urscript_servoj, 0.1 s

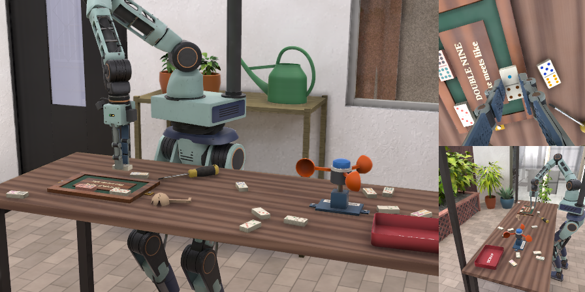R joints 40 51 60 124 -64 48 -43, 419 66 73, -1 0 -100, -96 -28 0, 27. Torso joints 386. Base. Camera 1741 1423 590, -78 -58 -24, -60 80 0
servoj([0.6945, 0.8833, 1.0554, 2.1581, -1.1218, 0.8380, -0.7513])
rq_move(206)
set_torso([0.386])
set_base([0.000, 0.000, 0.0000])

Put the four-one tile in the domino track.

servoj([0.7088, 0.9045, 1.0182, 2.1325, -1.1484, 0.8280, -0.7876])
rq_move(255)
